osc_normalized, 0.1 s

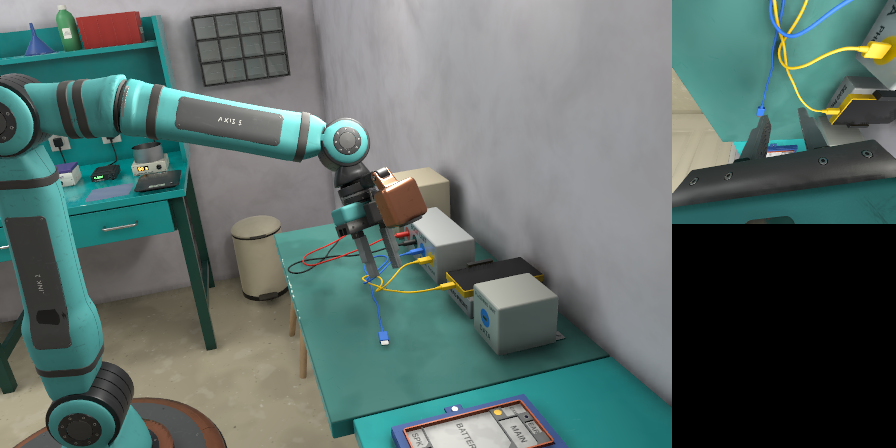R 656 -167 92, 15 -40 -90, 94 33 1, 39. Camera 430 -987 529, 16 91 -38, 97 -22 -10

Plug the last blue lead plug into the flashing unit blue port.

[-0.041, -0.059, -0.014, -0.003, 0.000, -0.162, 0.29]
